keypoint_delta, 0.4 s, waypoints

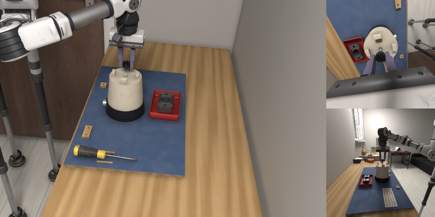R -79 615 1031, 0 100 0, -100 0 6, 27. Base. Camera 827, 5 61 79, 100 -8 0

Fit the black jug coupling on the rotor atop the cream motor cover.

R498504496473500501526500497 B500500500
